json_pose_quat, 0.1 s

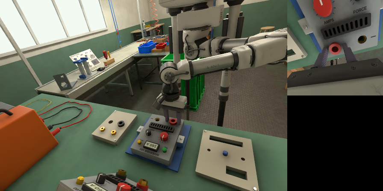R 604 -16 55, 0 0 -100, -3 -100 0, 44. Camera 1027 161 468, -70 -51 -50, -49 85 -17
{"arm": {"position": [0.604, -0.016, 0.055], "rotation": [0.000, 1.000, -0.017, 0.002], "gripper": 0.044}}

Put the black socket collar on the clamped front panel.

{"arm": {"position": [0.604, -0.016, 0.059]}}
